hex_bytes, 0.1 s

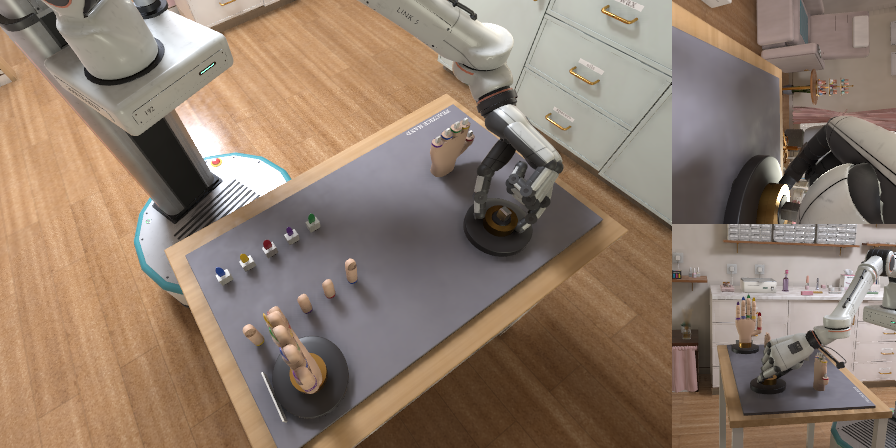R 264 603 371, -31 70 -64, 90 0 -44, 34, tips 21 28 177, 22 101 178, 9 64 89, -14 61 79, -31 60 72. Base. Camera 1373, -7 85 52, 100 8 0

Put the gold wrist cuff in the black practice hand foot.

803800808800800800BCA7FF7F08017FE80F801800800800800800800800800800800800800
